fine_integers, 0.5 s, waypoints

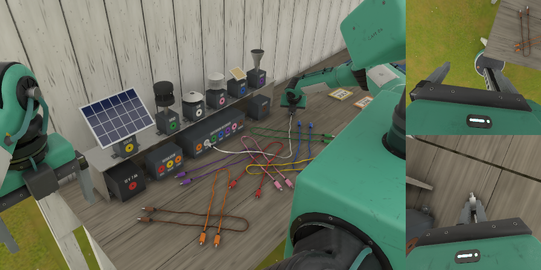R 634 -779 16, 23 -45 -87, -89 -46 0, 13. L 413 389 453, 0 0 -100, 0 -100 0, 110. Base. Camera 18 453 814, 58 -58 -57, -73 -68 -5
63375,-77889,1594,23873,-14585,6370,1334,41282,38885,45308,-31369,-16,-70,11000,0,0,0

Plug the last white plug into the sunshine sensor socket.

64212,-70932,8279,25033,-12990,6673,18,41262,38824,45349,-31361,-14,-66,11000,14,1,0
